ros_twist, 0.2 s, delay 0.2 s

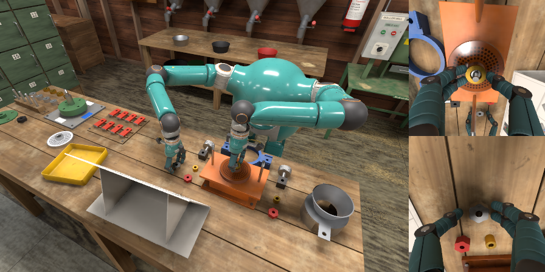R 526 -257 20, -1 -1 -100, -100 -1 1, 50, tips 0 -34 145, 12 33 146, -12 33 146. L 497 -2 124, 0 0 -100, 100 0 0, 33, tips 0 25 146, 12 -25 147, -12 -24 147. Base. Camera 1025 134 726, -68 -34 -66, -44 90 -1

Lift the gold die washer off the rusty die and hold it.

right_twist: {linear: {x: 0.000, y: 0.000, z: 0.000}, angular: {x: 0.00, y: 0.00, z: 0.00}}
right_gripper: {position: 0.051}
right_thumb: {thumb_x: 0.000, thumb_y: 0.000, thumb_z: 0.000}
right_index: {index_x: 0.000, index_y: 0.000, index_z: 0.000}
right_middle: {middle_x: 0.000, middle_y: 0.000, middle_z: 0.000}
left_twist: {linear: {x: -0.001, y: 0.000, z: 0.090}, angular: {x: 0.00, y: 0.00, z: 0.00}}
left_gripper: {position: 0.016}
left_thumb: {thumb_x: 0.000, thumb_y: -0.009, thumb_z: -0.003}
left_index: {index_x: 0.000, index_y: 0.000, index_z: 0.000}
left_middle: {middle_x: 0.000, middle_y: 0.003, middle_z: -0.005}
cmd_vel: {linear: {x: 0.000, y: 0.000}, angular: {z: 0.00}}
